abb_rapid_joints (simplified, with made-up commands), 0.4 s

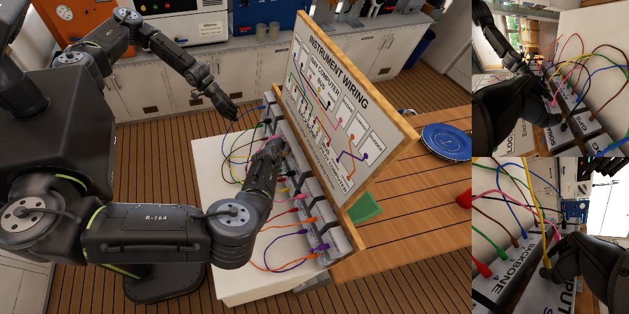R joints 84 18 -114 78 50 -13 -11, 629 34 979, 67 3 -74, -3 100 0, 11, tips 14 24 104, 15 57 106, 5 37 54, -9 36 48, -18 34 44. L joints 86 74 -109 120 75 -15 -56, 498 218 1033, 69 -1 -72, 0 100 -1, 17, tips 13 -19 105, 13 -60 105, 6 -36 62, -8 -34 55, -18 -33 50. Torso joints 831. Base. Camera 353 -406 1661, 13 56 -82, 97 -24 -1
T_ROB_R: MoveAbsJ [84.2,18.3,-114.0,77.7,49.6,-13.0,-10.7], v10, fine, tool0;
T_ROB_R: g_MoveTo 11.0;
T_ROB_R: Set_thumb [14.4,23.7,103.8];
T_ROB_R: Set_index [15.4,57.4,105.6];
T_ROB_R: Set_middle [5.0,37.2,54.1];
T_ROB_R: Set_ring [-8.7,35.7,48.2];
T_ROB_R: Set_little [-18.3,34.3,43.7];
T_ROB_L: MoveAbsJ [85.8,74.2,-109.4,119.8,75.3,-15.3,-56.0], v10, fine, tool0;
T_ROB_L: g_MoveTo 16.9;
T_ROB_L: Set_thumb [12.7,-18.8,104.8];
T_ROB_L: Set_index [12.5,-60.1,105.4];
T_ROB_L: Set_middle [5.7,-36.5,61.8];
T_ROB_L: Set_ring [-8.4,-34.1,55.1];
T_ROB_L: Set_little [-18.1,-33.0,50.3];
Set_torso [831.4];
Set_base [0.0,0.0,0.0];

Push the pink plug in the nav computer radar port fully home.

T_ROB_R: MoveAbsJ [82.9,20.2,-111.2,81.3,46.2,-16.0,-9.6], v40, fine, tool0;
T_ROB_R: g_MoveTo 15.5;
T_ROB_R: Set_thumb [13.6,19.4,104.6];
T_ROB_R: Set_index [12.7,59.3,105.6];
T_ROB_R: Set_middle [5.0,36.4,61.8];
T_ROB_R: Set_ring [-8.6,33.7,55.0];
T_ROB_R: Set_little [-17.4,32.9,47.2];
T_ROB_L: MoveAbsJ [85.8,74.2,-109.3,119.8,75.1,-15.3,-55.9], v10, fine, tool0;
T_ROB_L: g_MoveTo 16.7;
T_ROB_L: Set_thumb [12.8,-18.8,104.9];
T_ROB_L: Set_index [13.1,-60.4,105.2];
T_ROB_L: Set_middle [5.6,-36.5,61.8];
T_ROB_L: Set_ring [-8.4,-34.1,55.2];
T_ROB_L: Set_little [-17.9,-33.0,50.3];
Set_base [-0.2,0.0,0.0];
